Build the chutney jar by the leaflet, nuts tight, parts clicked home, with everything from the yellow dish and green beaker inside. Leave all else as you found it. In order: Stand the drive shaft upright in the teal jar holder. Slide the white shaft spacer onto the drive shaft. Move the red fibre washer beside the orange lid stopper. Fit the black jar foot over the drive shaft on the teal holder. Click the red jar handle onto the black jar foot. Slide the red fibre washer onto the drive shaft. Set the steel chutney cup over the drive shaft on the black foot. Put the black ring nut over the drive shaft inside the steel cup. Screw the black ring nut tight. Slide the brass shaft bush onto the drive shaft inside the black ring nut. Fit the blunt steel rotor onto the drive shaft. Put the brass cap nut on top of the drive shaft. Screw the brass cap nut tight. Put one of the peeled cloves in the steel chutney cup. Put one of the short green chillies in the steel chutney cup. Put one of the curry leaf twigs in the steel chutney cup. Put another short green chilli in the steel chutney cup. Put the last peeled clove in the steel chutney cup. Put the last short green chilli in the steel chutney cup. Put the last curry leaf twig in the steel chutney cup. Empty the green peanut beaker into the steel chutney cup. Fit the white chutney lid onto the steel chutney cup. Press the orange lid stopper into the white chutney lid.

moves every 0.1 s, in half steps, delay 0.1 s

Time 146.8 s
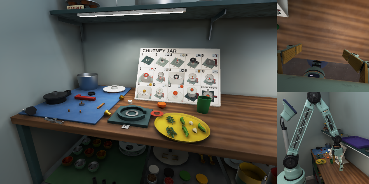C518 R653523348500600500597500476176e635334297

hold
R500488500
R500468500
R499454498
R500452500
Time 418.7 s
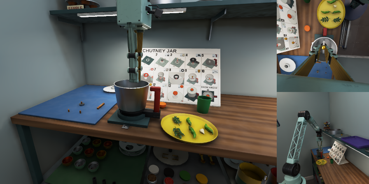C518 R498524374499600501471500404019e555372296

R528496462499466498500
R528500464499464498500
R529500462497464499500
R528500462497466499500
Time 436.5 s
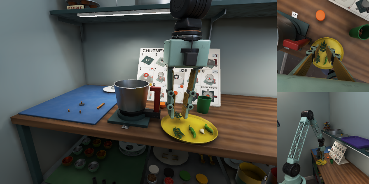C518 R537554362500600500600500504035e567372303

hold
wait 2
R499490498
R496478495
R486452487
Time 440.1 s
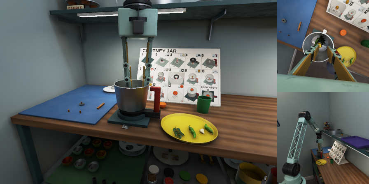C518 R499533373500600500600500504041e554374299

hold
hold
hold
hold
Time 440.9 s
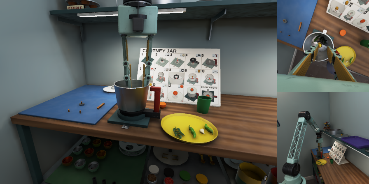C518 R500529372500600500600500504041e556372296

R548450465500504500500
R569466447500506500500
R577482441500506500500
R578492443497506499500
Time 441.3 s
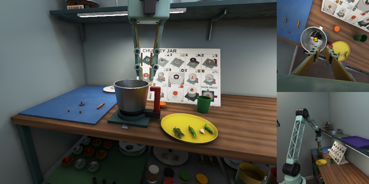C518 R511520364499600501600501500024e567363284

R573514447497506497500
R569532452497506497500
R563552454498506496500
R559568455498506496500
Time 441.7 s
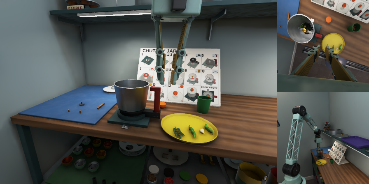C518 R525522354498600501600502496024e574360278

R556574457498506496500
R555576461498506496500
R550570464499506498500
R540562470499506498500
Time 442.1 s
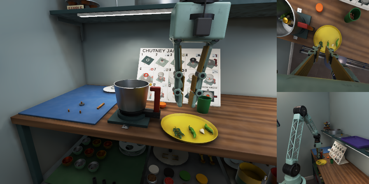C518 R538538344499600501600501492024e574360281

R526548480
R513540490
R507528495
R503516497
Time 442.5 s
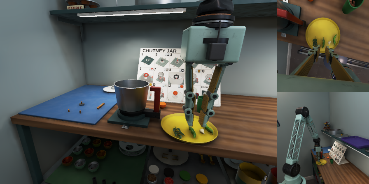C518 R544550340500600500599500489024e573363287

R500508500
hold
hold
hold
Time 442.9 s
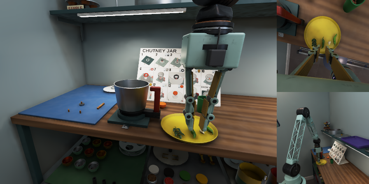C518 R544552340500600500599500489024e572364289

hold
R500504506500498500497
R501508513500496500500
R501514517500492500500
R501520519500490500500
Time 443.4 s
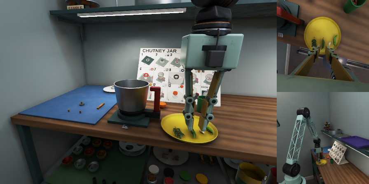C518 R544553341500600500600500491021e571365292

R501524517
R500526511500496500500
R500518504
R501512502
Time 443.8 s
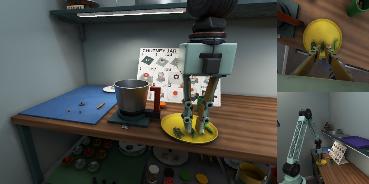C518 R544558344500600499600500496021e569368297

R500506500
R500502500
hold
hold
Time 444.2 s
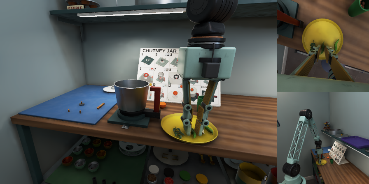C518 R544559344500600500600500496021e568369298

R500500500500500500489
hold
hold
hold
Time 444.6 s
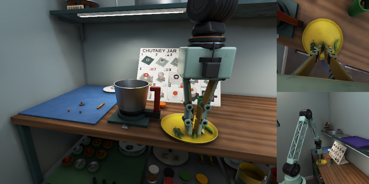C518 R544559344500600500600500496011e568369298

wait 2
R500490500
R498478501
R487460501500498500500
R475444502500496500500
